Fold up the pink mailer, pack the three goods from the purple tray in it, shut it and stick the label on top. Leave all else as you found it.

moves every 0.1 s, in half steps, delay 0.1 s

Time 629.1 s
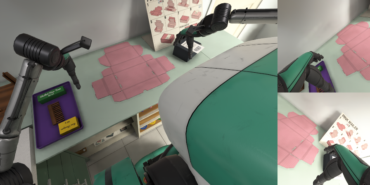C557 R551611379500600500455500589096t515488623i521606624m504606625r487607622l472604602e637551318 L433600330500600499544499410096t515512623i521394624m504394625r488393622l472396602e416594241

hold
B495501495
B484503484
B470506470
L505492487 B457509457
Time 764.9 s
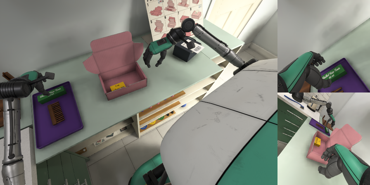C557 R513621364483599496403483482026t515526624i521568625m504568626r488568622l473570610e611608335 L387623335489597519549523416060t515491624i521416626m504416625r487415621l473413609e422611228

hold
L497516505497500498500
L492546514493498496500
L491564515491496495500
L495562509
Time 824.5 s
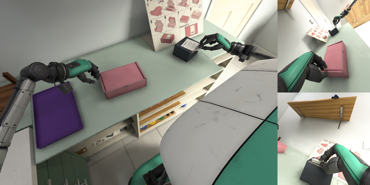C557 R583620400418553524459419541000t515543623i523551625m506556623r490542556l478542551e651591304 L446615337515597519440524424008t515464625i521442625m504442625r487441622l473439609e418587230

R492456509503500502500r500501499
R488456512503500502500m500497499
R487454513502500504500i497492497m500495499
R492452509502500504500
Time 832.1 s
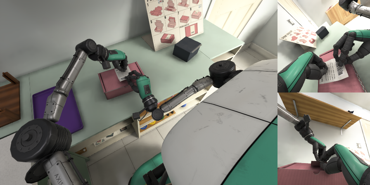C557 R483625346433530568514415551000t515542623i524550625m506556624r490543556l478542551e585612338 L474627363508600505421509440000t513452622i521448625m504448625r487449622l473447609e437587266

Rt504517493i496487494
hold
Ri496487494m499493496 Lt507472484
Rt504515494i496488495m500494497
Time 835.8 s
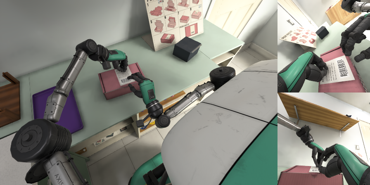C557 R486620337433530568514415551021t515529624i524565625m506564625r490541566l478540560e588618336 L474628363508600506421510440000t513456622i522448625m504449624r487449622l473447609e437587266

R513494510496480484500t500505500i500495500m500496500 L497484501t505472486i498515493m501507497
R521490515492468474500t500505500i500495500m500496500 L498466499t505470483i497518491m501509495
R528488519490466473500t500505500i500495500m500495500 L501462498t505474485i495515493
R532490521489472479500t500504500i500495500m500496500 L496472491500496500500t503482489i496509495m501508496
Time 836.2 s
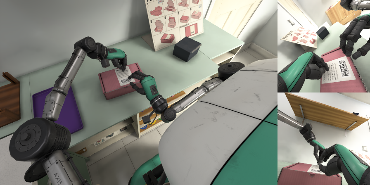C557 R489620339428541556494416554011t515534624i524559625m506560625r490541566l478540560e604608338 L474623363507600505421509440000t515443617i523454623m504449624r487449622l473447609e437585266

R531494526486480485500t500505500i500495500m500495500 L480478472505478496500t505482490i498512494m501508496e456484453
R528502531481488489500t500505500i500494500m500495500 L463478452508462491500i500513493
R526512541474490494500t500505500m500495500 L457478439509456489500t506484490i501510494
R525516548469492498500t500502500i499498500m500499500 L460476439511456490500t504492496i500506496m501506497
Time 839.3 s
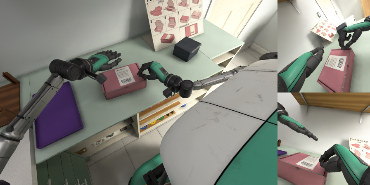C557 R498622350426560531475433570000t515543624i524551625m507552625r490541560l478540555e623598332 L462614344510597522462525411028t555396572i528356597m504350607r483356598l460377586e419581233

R500516500494500499500e496496502 L548572494511462497500t497500503l500498498
R500520500494498499500 L549574492512464496500t497499501l500499498
R499524502494498499500 L544572496511468497500t499499500i499500500l500499499
R499522502494500499500 L532568501508474498500l500499499e510542527
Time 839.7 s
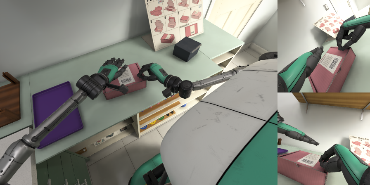C557 R497627350427563527473437573000t515543624i524551625m507552625r490541560l478540555e622598332 L472631343504595532489532406028t552396574i527356597m504350606r483355597l460378586e419587235

R499510502497500498500 L517556503503484499500e508532519
Rt500505498i498495498m499496498 L506542501t502500500l500499498e508524514
Rr500500501 L501530503495496501500
Rl501500501 L500520504t502500500
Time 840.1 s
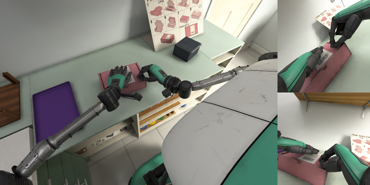C557 R497628350427563526472438573000t516545623i524552626m506553625r490541560l478540555e622598332 L475641343502594533496533406028t554396574i527356597m504350606r483355597l460377586e420592239

R501508503 Ll500499499
Lm500498497
Lt501500500l499498498
L499504497m501498497l499498498
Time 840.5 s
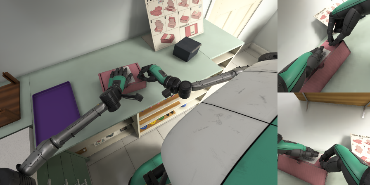C557 R497628350427563526472438573000t515545623i524551625m506553625r490541561l479540556e622598332 L475642344501595532497532405029t556396574i527356597m504348604r483355597l461377586e421593239

L502504492t501501500m501498497
L505504487m501498496
L506502483t499500500l500501500
L505502484m501499497l500501501
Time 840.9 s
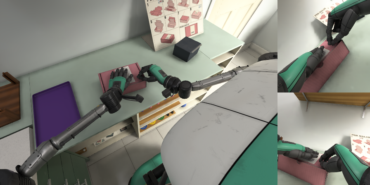C557 R497628350427563526472438573000t515545623i524551625m506553625r490541561l479540556e622598332 L476642341501595532497532405031t557397574i527356597m504346602r483355597l460376584e420593237

L505502484m500499497
L505502484m500499496
L505502484m500497494
L507500485m500499496
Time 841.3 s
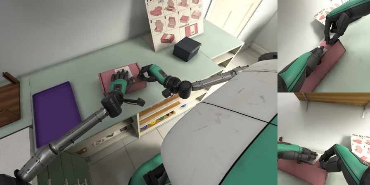C557 R497628350427563526472438573000t515545623i524551625m506553625r490541561l479540556e622598332 L477643338501595532497532405031t555396574i527356597m505345600r483355597l460377585e419594235

L507500485m500501502
L507502485
L505502484m500503504
L505500484m500501502
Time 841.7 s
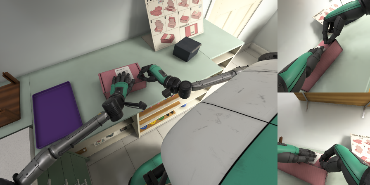C557 R497628350427563526472438573000t515545623i524551625m506553625r490541561l479540556e622598332 L479643334501595532497532405031t555396574i527356597m505346600r483355597l460377585e419594233

L505500484m500501502
L507502485
L507502485e499494495
L505502484
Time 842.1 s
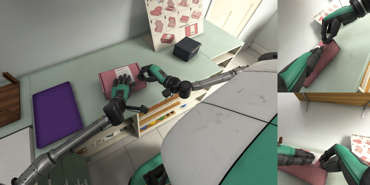C557 R497628350427563526472438573000t515545623i524551625m506553625r490541561l479540556e622598332 L480643330501595532497532405031t555396574i527356597m504345601r483355597l460377585e418594231

L505502484
L505502484
L505502484
L505502484
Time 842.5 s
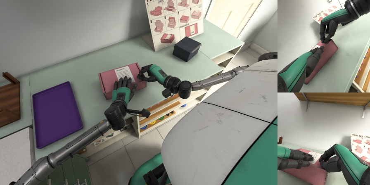C557 R497628350427563526472438573000t515545623i524551625m506553625r490541561l479540556e622598332 L481643326501595532497532405031t555396574i527356597m504346601r483355597l460377585e418594229

L508502484m500502502
L505502487
hold
Lm500502503
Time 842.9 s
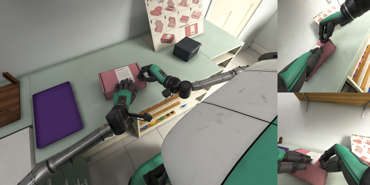C557 R497628350427563526472438573000t515545623i524551625m506553625r490541561l479540556e622598332 L482643323501595532497532405030t555396574i527356597m504346601r483355597l460377585e418595228

Lm500503503
Lm500503503
Lm500502502
Lm500503503
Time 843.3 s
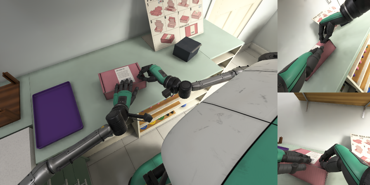C557 R497628350427563526472438573000t515545623i524551625m506553625r490541561l479540556e622598332 L482643324501595532497532405030t555396574i527356597m504346601r483355597l460377585e418595228

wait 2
R502484504501496505500 L500476500
R508460507505490510500t500504499i499496499m500496499 L500452500
R514440508508486514500t500496501i500504501m501505501r500499501l500499501 L500454500m500500501
R520438510508484514500t500480501i501517501m501517501r500500502l500500502 L498466499498502499500m500498498
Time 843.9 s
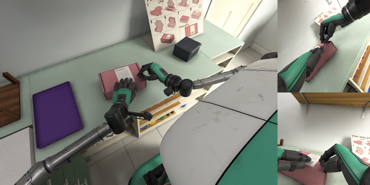C557 R498620351422557523472434570000t515543624i524552626m506552625r490541562l479540556e627595330 L482636324501595531497531405029t555396574i527356597m504348604r483355597l460377585e417591228

R532438517510484515500t500471501i502529501m501528501r500500502l500500502 L477462496497508501500
R547438526510486515500t500474500i501526500m500520500r500500502l500500502 L455450494499514502500
R561438534510486515500i498514498m499513499r500500502 L446444493500518500500e491464434
R564442534508486514500 L444442492500518500500e497466440
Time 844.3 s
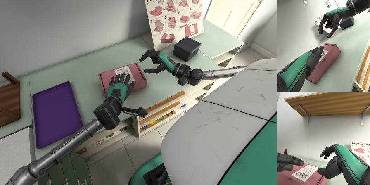C557 R506608356414548519473427563048t515515625i526580627m507578626r490541564l478540558e639591321 L476628323503595530490530405030t555396574i527356597m504347602r483355597l460377585e416585218

R543466521505490508500r500499501l501499501 L446442493500518500500
Rr500499501 L449446495500518500500
R499500502 L467468497
L487488499
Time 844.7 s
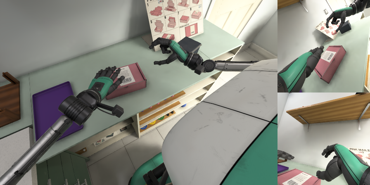C557 R513602360411543515473424559055t515512625i523582625m506581625r490540566l479539560e643589316 L465616321507595530477531408030t555396574i527356597m504347602r483355597l460377585e417582209

hold
L502500501500500500500
hold
hold
